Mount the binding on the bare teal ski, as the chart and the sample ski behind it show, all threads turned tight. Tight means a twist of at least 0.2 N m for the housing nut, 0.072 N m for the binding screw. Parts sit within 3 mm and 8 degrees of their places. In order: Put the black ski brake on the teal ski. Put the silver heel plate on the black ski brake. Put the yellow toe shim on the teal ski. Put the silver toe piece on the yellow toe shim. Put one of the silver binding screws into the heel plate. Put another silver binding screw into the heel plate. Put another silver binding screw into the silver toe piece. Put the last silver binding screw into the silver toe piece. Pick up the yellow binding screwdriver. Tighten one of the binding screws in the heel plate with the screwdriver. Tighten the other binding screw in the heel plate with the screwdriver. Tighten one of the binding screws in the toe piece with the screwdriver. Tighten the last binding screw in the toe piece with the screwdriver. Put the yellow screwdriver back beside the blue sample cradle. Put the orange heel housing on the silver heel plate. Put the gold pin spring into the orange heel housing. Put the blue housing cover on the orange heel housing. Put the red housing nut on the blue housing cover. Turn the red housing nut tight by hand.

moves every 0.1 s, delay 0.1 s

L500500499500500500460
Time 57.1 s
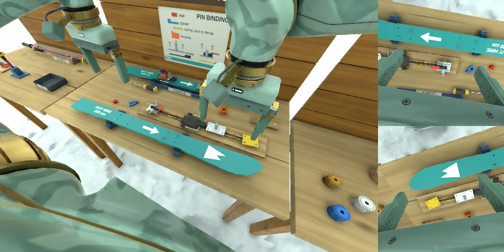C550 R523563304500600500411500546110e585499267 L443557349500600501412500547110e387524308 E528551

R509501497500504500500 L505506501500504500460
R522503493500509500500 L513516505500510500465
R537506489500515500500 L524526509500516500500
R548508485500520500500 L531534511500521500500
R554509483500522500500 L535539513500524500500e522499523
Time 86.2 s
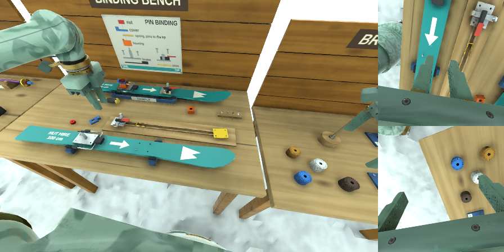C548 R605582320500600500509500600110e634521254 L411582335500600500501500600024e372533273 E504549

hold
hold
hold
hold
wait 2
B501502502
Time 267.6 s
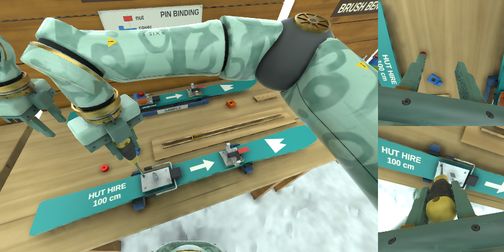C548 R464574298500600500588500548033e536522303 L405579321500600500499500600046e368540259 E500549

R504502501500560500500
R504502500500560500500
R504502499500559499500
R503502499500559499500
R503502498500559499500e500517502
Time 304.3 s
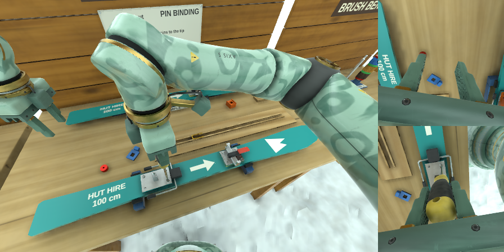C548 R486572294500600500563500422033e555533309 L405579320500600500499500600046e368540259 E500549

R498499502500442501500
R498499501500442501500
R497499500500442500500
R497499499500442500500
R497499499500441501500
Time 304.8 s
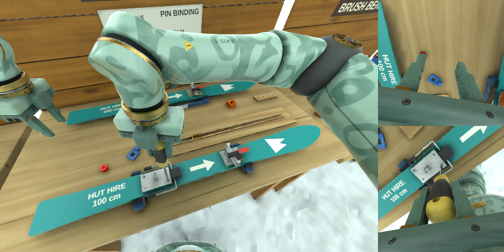C548 R484573295501600500599499511033e555524308 L405579320500600500499500600046e368540259 E500549

R498499498500441501500e498491498
R498499497500442500500
R499500497500441500500
R499499497499442501500
R500499497499442500500
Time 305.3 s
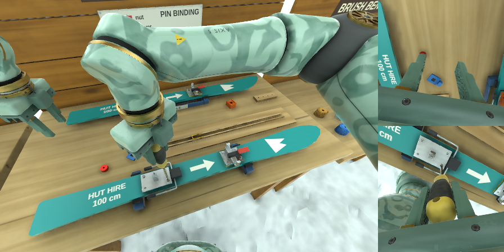C548 R483573293500600500523500597033e555518307 L405579321500600500499500600046e368540259 E500549

R501499497500441500500
R501499496500441501500
R502499496500441501500e502495499
R503499497500442500500
R503499498500442500500
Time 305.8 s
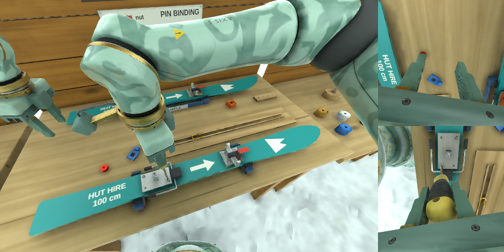C548 R484573292500600500430500571033e555513305 L405579320500600500499500600046e368540259 E500549

R503499499500441500500
R503499500500441500500
R504500500499442500500
R504501500500446500500
R502500500500466500500
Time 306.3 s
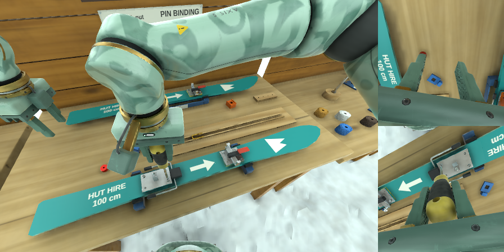C548 R486573292500600500408500460033e557509304 L405579320500600500499500600046e368540259 E500549

hold
hold
R500500499500500500500
hold
R501503499
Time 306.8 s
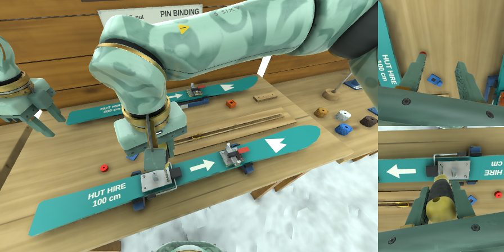C548 R486573292500600500413500451033e557509304 L405579320500600500499500600046e368540259 E500549

R501506499500504500500
R499504499501524500500e499508503
R498502498500546500500
R497502499500557500500
R496502500500560500500
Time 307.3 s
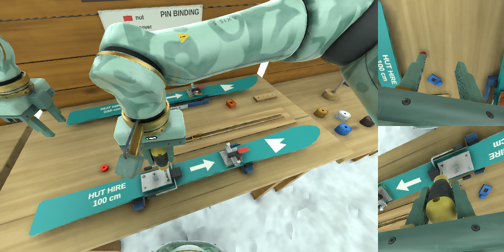C548 R485574291500600501400500506033e556512305 L405579321500600500499500600046e368540259 E500549

R497502501500560500500
R497502501500559500500
R498502502500559500500e499514504
R498502502500559500500
R499502503500559500500
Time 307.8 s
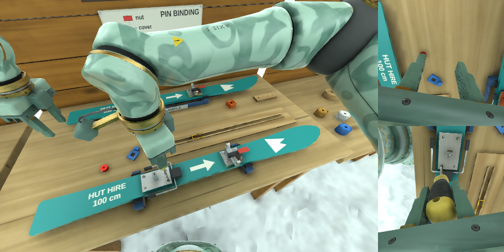C548 R483574292501600500462500593033e554517306 L405579321500600500499500600046e368540259 E500549

R500502503500560500500
R500502503500559500500
R501502503500559500500
R502502502500559500500e503517504
R502502502500560500500
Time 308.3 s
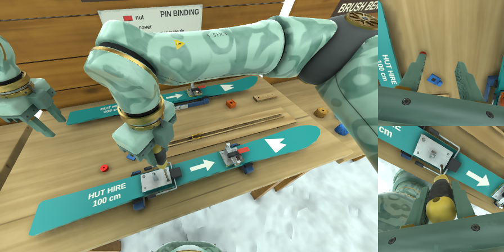C548 R483574294500600500575499566033e554522307 L405578320500600500499500600046e368540259 E500549

R503502501500559500500
R503502500500559501500
R503502499500559500500
R503503499499560500500
R503503498499560500500e502523502
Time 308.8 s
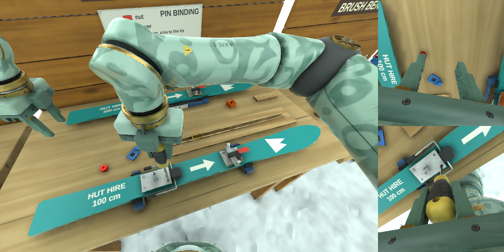C548 R485574294500600501592500461033e555529309 L405578320500600500499500600046e368540259 E500549

R503503498500559501500
R502503497500559501500
R501502497499555501500
R500499498499535501500
R500495499499508501500
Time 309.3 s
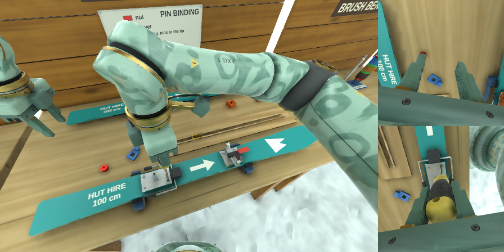C548 R486574293500600500531500405033e554537309 L405579320500600500499500600046e368540259 E500549

R499495500499477501500
R498497501500453501500
R498499502500444500500e500485499
R498499502500442500500
R498499501500441501500
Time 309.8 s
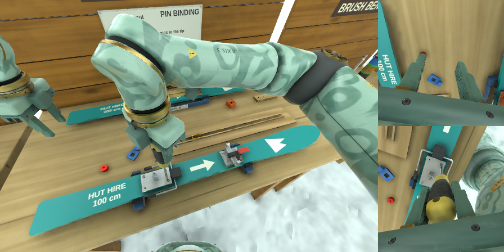C548 R485573294500600500590500457033e555531309 L405579321500600500499500600046e368540259 E500549

R497499500500442501500
R497499500500442500500
R497499499500441500500e497488498
R498499498500442501500
R498499497500442501500
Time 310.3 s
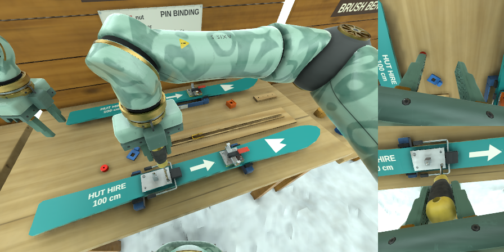C548 R483573294500600500571500571033e555523307 L405579320500600500499500600046e368540259 E500549

R499499497500442500500
R499499497500442500500
R500499497500442500500
R501499497500441500500e499493498
R501499496499442500500
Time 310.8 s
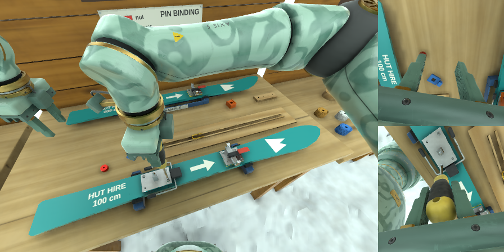C548 R483573292500600500467500595033e554516306 L405579320500600500499500600046e368540259 E500549

R502499496499441500500
R503499497500441501500
R503499498500442501500
R504500499500442500500
R504499500500442500500
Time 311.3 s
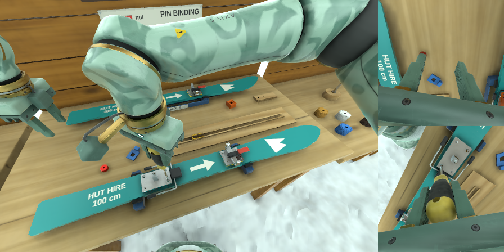C548 R484573291500600500403500523033e556511305 L405579320500600500499500600046e368540259 E500549

R503500500500442500500
R503501500500445500500e502497499
R502500500500466500500
R501499500500489499500
hold
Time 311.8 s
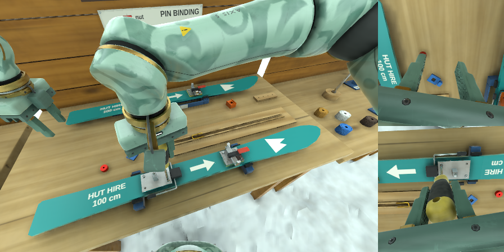C548 R486573292500600500413500450033e556509304 L405579320500600500499500600046e368540259 E500549

R500500499500500500500
hold
R501503499
R500505499500504500500
R499504499500525500500
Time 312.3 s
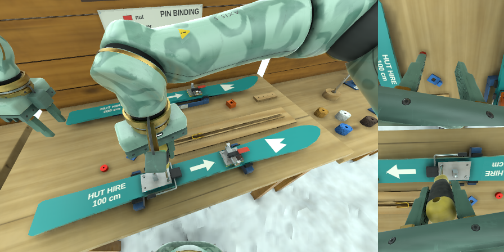C548 R485574292500600500410500457033e556510304 L405579320500600500499500600046e368540259 E500549

R498502499500547500500
R497502499500556500500
R497502500500559500500e496511504
R497502501500560500500
R497502501500559500500
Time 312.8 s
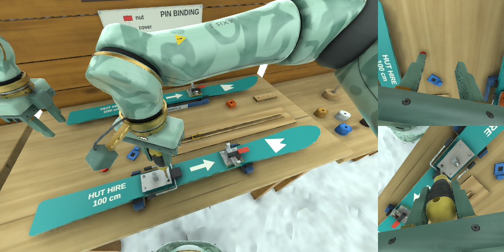C548 R484575292500600500413500549032e555514306 L405579321500600500499500600046e368540259 E500549

R497502502500559500500
R498502502500559500500
R499502503500559500500e500515504
R500502503500560500500
R501502503500560500500
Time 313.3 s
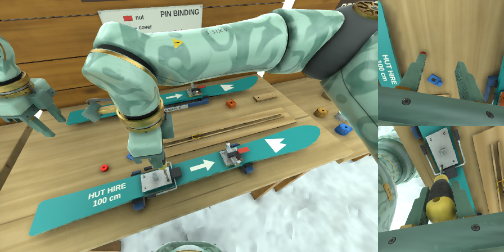C548 R483574293501600500506500600032e554519307 L405579320500600500499500600046e368540259 E500549

R501502503500559500500
R502502502500559500500
R502503502500559500500e502517503
R503503501500559500500
R503503500500560500500
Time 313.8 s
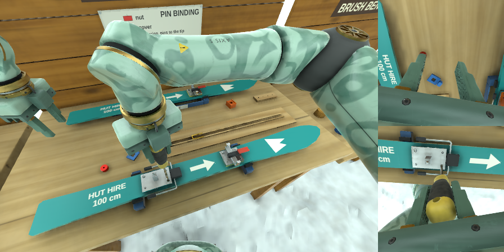C548 R484575295500600500596500527032e555526308 L405579321500600500499500600046e368540259 E500549

R503503500500560500500
R503503499499559500500e501520502
R503503498500559500500
R503503497500559500500
R502503497499560501500
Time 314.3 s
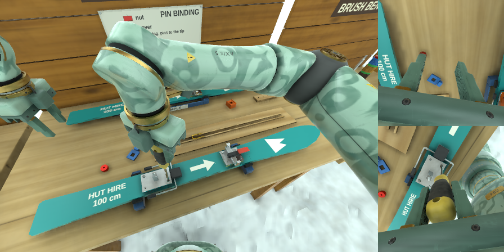C548 R486574294500600501575500433032e555534309 L405579321500600500499500600046e368540259 E500549

R502502497499556501500e498522500
R501499497499534501500
R500495499499508501500
R499495500499478501500
R498497501499454501500
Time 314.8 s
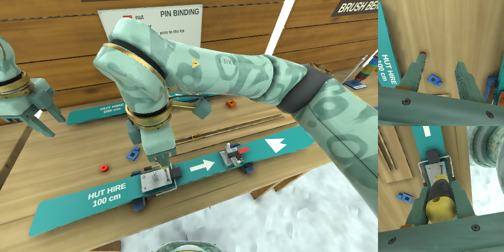C548 R486573294500600500554500416033e555537309 L405579321500600500499500600046e368540259 E500549

R498499502500444500500
R498499502500442500500
R497499501500441501500e500486499
R497499500500442501500
R497499500500442501500
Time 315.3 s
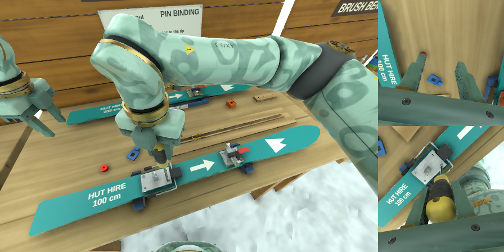C548 R484573295500600499599500511033e555528308 L405579320500600500499500600046e368540259 E500549

R498499499500441500500
R498499498500441500500
R498499497500442501500e499490498
R498499497500441501500
R499499497500441501500
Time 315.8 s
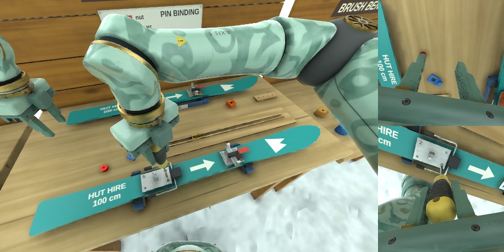C548 R483573293500600500533500594033e554520307 L405579320500600500499500600046e368540259 E500549

R500499496500442500500
R501499496500442500500
R501499496500442500500e500493498
R502500497499442500500
R503500498499441500500
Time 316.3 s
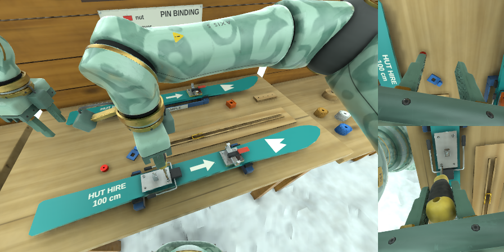C548 R484573292500600500430500571033e554515306 L405579321500600500499500600046e368540259 E500549

R503499498500442500500
R504499498500442500500
R504499499500442500500
R504500500500442500500
R503501501499445500500e504499500
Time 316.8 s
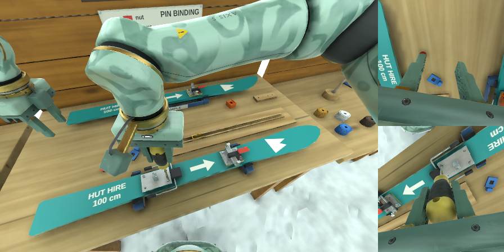C548 R485573291500600501402500478033e556510304 L405579321500600500499500600046e368540259 E500549

R502500500499466500500
R501499500500488500500
hold
hold
R500503499
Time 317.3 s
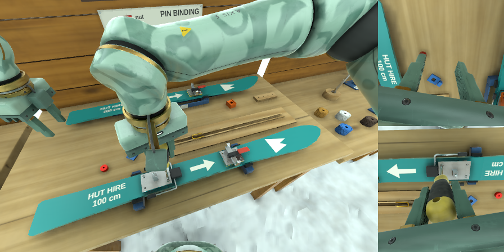C548 R486573292500600500413500450032e557510304 L405578320500600500499500600046e368540259 E500549

R500506499500504500500
R499504498500525500500
R497502498500547500500
R496502499500557500500
R496502500500559500500
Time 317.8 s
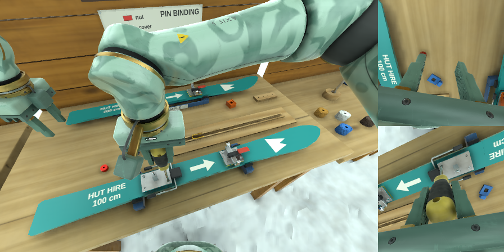C548 R485574291500600501400500507032e555512305 L405579320500600500499500600046e368540259 E500549

R497502501500559500500
R497502502500559500500e498514504
R498502502500559500500
R498502502500560501500
R499502503500560501500
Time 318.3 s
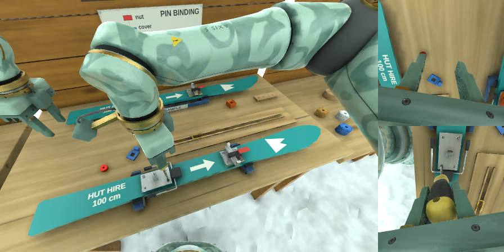C548 R483574292501600500473500596032e554517306 L405578320500600500499500600046e368540259 E500549

R499502503500560500500
R500502503500559500500
R501502503500559500500e503518504
R502502503500559501500
R503502502500559500500
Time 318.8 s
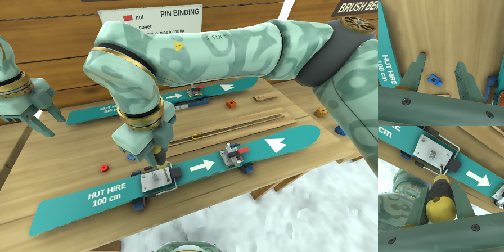C548 R483575294501600500575500566032e554524308 L405579321500600500499500600046e368540259 E500549

R503502501500560500500
R503502500500560500500
R503502500500559500500
R504503499500559500500e502521502
R503503498500560501500
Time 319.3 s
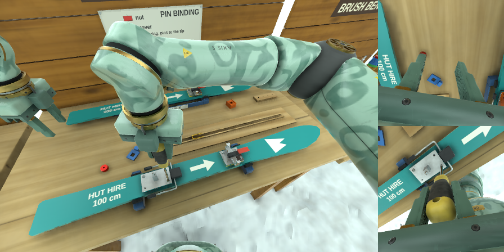C548 R485575295501600501596500473032e555531309 L405579321500600500499500600046e368540259 E500549

R503503498500558501500
R502503498499544501500
R499499500500482500500
hold
hold
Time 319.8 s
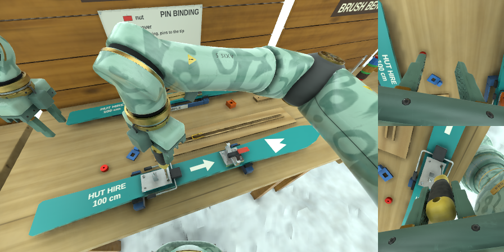C548 R485575294501600501585500447032e555533309 L405579321500600500499500600046e368540259 E500549

hold
R500499500500499500500
R500499500500500500500
R500499500500503500500
R501498499500505500500
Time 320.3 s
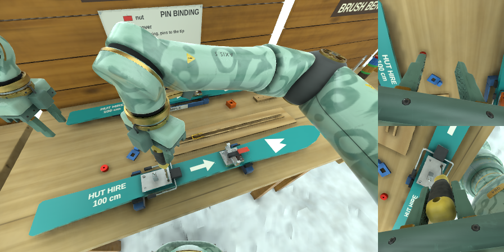C548 R485574295501600500584500445032e555533309 L405579321500600500499500600046e368540259 E500549

R501497499
R500495500
R500494500
R500494499
hold
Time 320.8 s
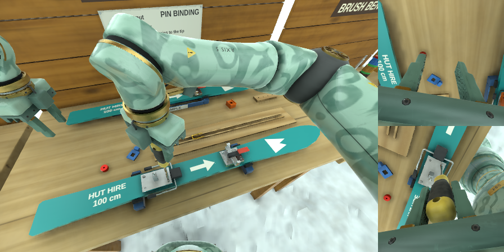C548 R485572295501600501583500444032e555531309 L405579321500600500499500600046e368540259 E500549

R500499499500501500500
hold
hold
R503492501500493500500
R506485503500486500500
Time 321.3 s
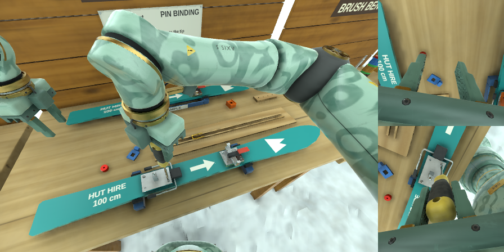C548 R486571295501600501585500447032e555530309 L405579321500600500499500600046e368540259 E500549

R510488506500477501500
R513495508500468501500e516493500
R514499509500464500500
R514499509500464500500
R514498508500464500500
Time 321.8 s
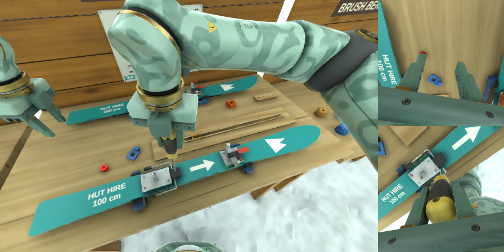C548 R492568299500600501600500502032e563524308 L405579320500600500499500600046e368540259 E500549

R515498507500464500500
R515498507500464500500
R515498507500464500500
R514498507500463500500
R515499506499463500500
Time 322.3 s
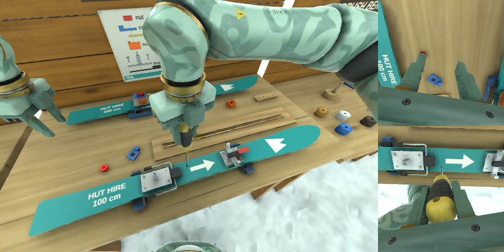C548 R501567304500600500570500571032e573519306 L405579320500600500499500600046e368540259 E500549

R515498506499464500500
R515498506500464500500e515496496
R515498506500463500500
R516498506500464500500
R516499506500464500500
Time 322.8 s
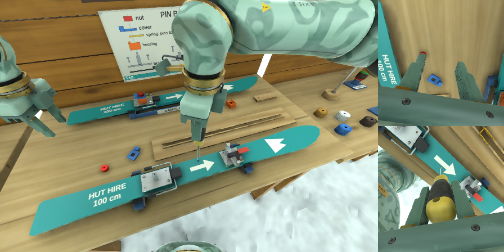C548 R509567307500600500515500599032e581516304 L405579321500600500499500600046e368540259 E500549

R516499506500463500500
R517498506500463500500
R517498506500464500500
R517498506500464500500
R517498506500464500500
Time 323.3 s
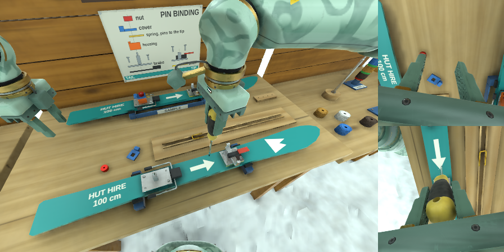C548 R519566311500600500442500581032e590513300 L405579321500600500499500600046e368540259 E500549

R518498506500463500500
R518498506500463500500
R518499507500463500500
R518499507500464500500
R516500506500467499500
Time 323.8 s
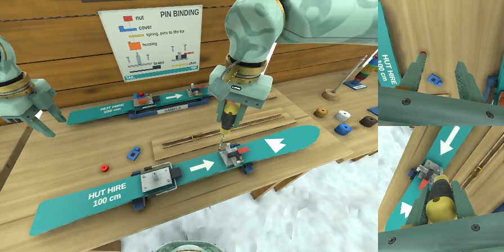C548 R529566315500600500403500526032e598511295 L405579321500600500499500600046e368540259 E500549

R514503505500472499500
R509510503500483500500
R503515501
R500511500
R500503499500500500500
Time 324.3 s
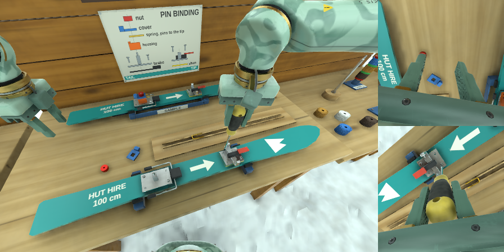C548 R532571316500600500400500505032e600513295 L405579321500600500499500600046e368540259 E500549

R500499499
hold
R500500500
R500502500
R500503500
R500502499
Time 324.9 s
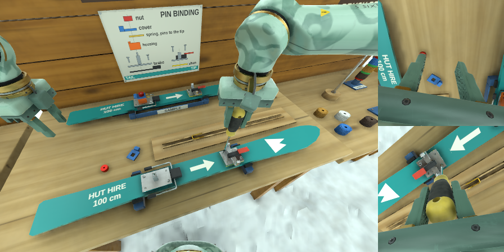C548 R532572317500600500400500505032e601513295 L405579321500600500499500600046e368540259 E500549

hold
hold
hold
R500503500
R499506500500504500500
R498505500500525500500
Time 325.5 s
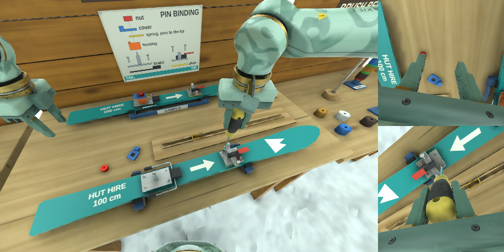C548 R532574317500600500400500505032e600514295 L405579321500600500499500600046e368540259 E500549

R497503500501547500500
R497503501501557500500
R497503503500558500500
R498503504500559500500
R499503503501560500500e499513504
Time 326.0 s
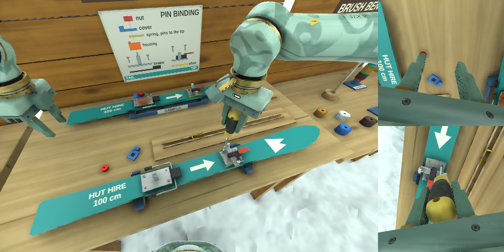C548 R530574318501600499453501588032e599517297 L405579321500600500499500600046e368541259 E500549

R500503503501560500500
R500503504501559500500
R501503504501559500500
R502502503501559500500
R503502503501559500500
